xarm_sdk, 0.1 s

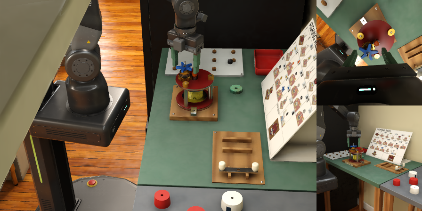R 396 64 149, 0 0 -100, 93 -38 0, 73. Base. Camera 729 -1367 1041, -24 78 -58, 96 26 -4
arm.set_servo_cartesian([395.7, 64.4, 149.5, -179.9, 0.2, 67.8])
arm.set_gripper_position(563)
base.move(0.0, 0.0, 0.0)

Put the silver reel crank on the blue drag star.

arm.set_servo_cartesian([396.2, 63.9, 155.4, -179.9, 0.2, 67.7])
base.move(0.0, 0.1, 0.0)
